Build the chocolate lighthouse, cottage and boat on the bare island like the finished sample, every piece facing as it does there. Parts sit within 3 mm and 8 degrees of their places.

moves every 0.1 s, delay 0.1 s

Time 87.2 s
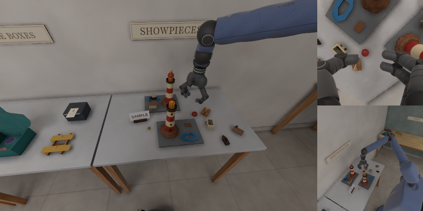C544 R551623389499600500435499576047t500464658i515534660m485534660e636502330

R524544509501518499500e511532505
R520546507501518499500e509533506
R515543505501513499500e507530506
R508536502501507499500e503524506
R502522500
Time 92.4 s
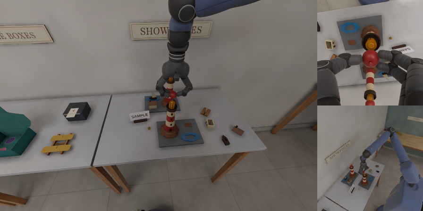C544 R515592363500600500400500509030t500472658i515525660m485525660e613472327

hold
R498501494
R498503489
R498504487
R498503488501500499500
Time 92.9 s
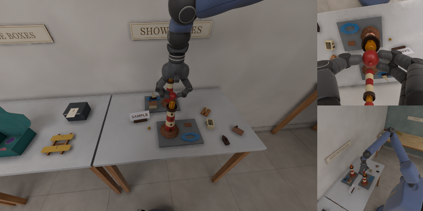C544 R515593360500600500400500509030t500472658i515525660m485525660e614472327

R498503491
R498504495
R499504498
R499503499
R499504498
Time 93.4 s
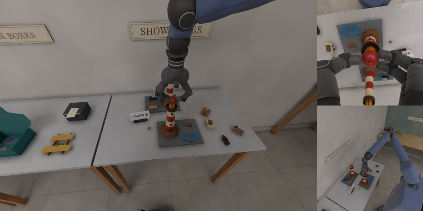C544 R514596357501600501400501509030t500472658i515525660m485525660e613473328

R499506498
R499506499
R498505499
hold
hold
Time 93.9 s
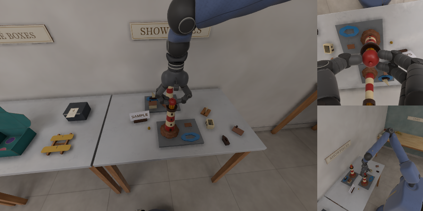C544 R514599357501600501400501509030t500472658i515525659m485525660e613475329

hold
Rt500503499i500497499
Rt500501500i500499500m500499500
Rt500499500i500501500m500501500
Rt500498500i500502500m500502500
Rt500497500i500504500m500504500
Rt500496500i500505500m500505500
Rt500493501i500507500m500508500
Rt500495500m500506500
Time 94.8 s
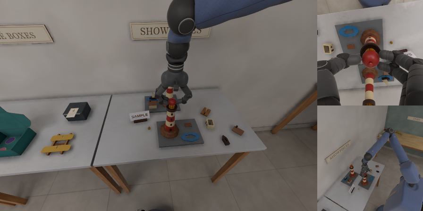C544 R514599357501600501400501509039t500468658i515530660m485529660e613475329

Rt500498500
hold
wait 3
R499498499
R499496499e503497497
R499486499e503492492
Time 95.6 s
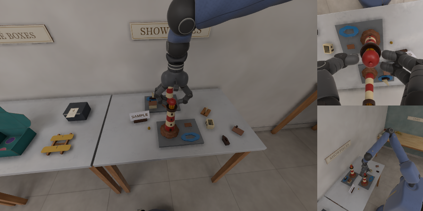C544 R514598357501600501400500509047t500464658i515534660m485534660e613474329

R498474500500499500500t500503500i500496500m500496500e503488489
R492467504500496500500t500506501i500494501m500493500e497486490
R484469510500492500500t500501500i500499500m500499500e488486495
R476482515500487500500t500504500i500498500m500498500e478491504
R471497517500483500500t500505500i500495500m500495500e472498513
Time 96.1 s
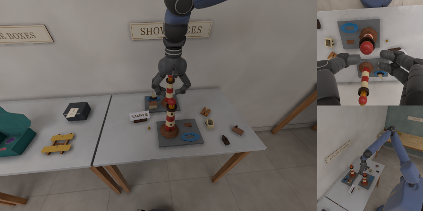C544 R510585360500600501400500499040t500468659i515531660m485530660e610468325

R467512516500481500500t500505500i500495500m500495500e469505519
R466521515500481500500t500504500i500495500m500495500e467510522
R467530511500482500500t500499500i500499500m500499500e467515524
R468538507501482500500t500501499i500498499m500498499e469519525
R472544503501482501500t500498500i500499500m500499500e472523525
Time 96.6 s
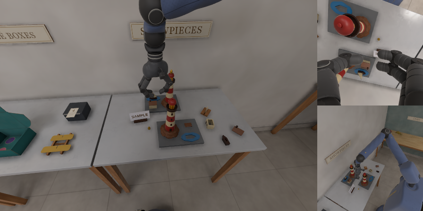C544 R491598368501600500407501462030t500473659i515525660m485525660e588472337

R476548500501482501500t500501499i500498499m500498499e475526524
R481549497501483501500t500502500i500500501m500500501e478528523
R485551495500483501500i500499500m500499500e480530522
R490552493500483500500t500500501i500501501m500501501e483530520
R493552492501483500500t500500501i500500501m500500501e485531519
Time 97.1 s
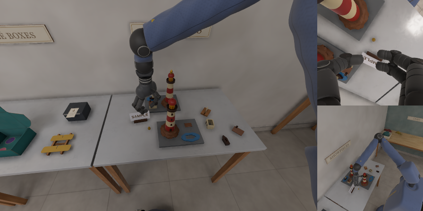C544 R482623368500600499423500436027t500474658i515524660m485524660e577483347

R496551490501482501500i500500501m500500501e488530517
R500546491501482501500i500500499m500500499e491527514
R502537493500485500500i500500499m500500499e494523511
R502527495500489500500e496518508
R501515497
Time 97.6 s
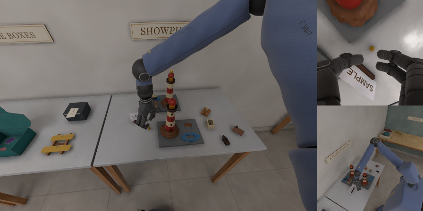C544 R482649364500600500447500415027t500474659i515524660m485524660e569499356

Rt500500499
hold
hold
R499505498
R500512498
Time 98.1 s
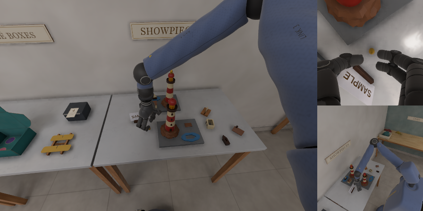C544 R482651364500600500448500414027t500474658i515524660m485524660e569500357

R500517498500499500500
R500518499
R500515499t500501500i500499500m500499500
R499511499
R499505498
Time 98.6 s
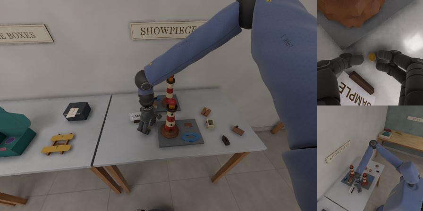C544 R483660363500600500449500414027t500475658i515524660m485524660e569506359

Re498500500
hold
Rt500503501i500496501m500496501
Rt500504500
Rt500504500i500495500m500495500
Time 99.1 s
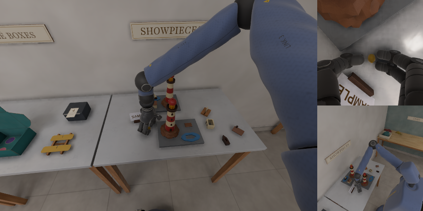C544 R483660363500600500449500414023t500476659i515522660m485522660e568506359

Rt500504500i500495500m500495500
Ri500495500m500495500
Rt500503500i500495500m500495500
Rt500503500i500495500m500495500
Rt500504500i500495500m500495500
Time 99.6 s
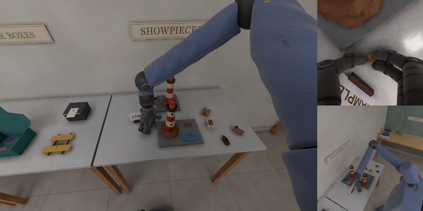C544 R483660363500600500449500414009t500482659i515514660m485514660e568506359

Rt500504500i500495500m500495500
Rt500499500i500500499m500495500
Rt500500499i500499499m500500499
Rt500502499i500498499m500500499
R499498499
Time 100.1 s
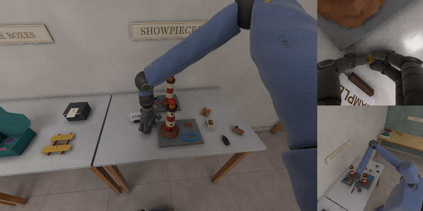C544 R483660363500600500449500414006t500483658i515512660m485510660e568506359

R498491499500501500500
R497481498500502500500
R496469494501505500500
R494459491501508500500e505475490
R494452490500510500500e506470487
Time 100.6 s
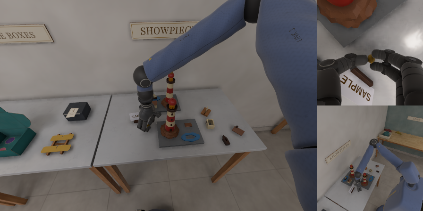C544 R481648361500600501443500418005t500484659i515512660m485511660e570498356

R495449491499511500500e508470485
R497448493499511499500e511471484
R500447495499511499500e513471483
R503447497499511500500e517472482
R507448499500511500500e520472480
